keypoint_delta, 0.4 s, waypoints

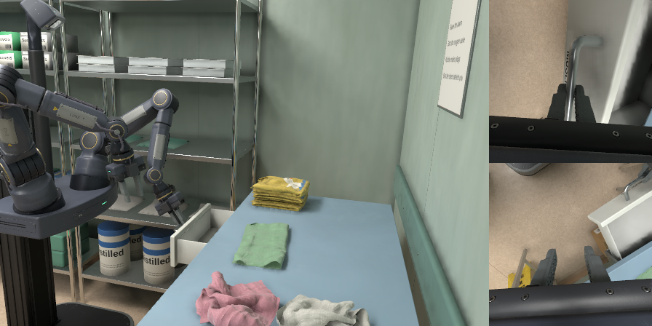R -342 422 1242, 18 98 12, 64 -21 74, 39. L -229 633 1519, 53 83 -15, 81 -55 -22, 12. Base. Camera 1409, 1 24 97, 100 -3 0

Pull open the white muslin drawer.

R500500500 L492500504489508504508495500 B500500500
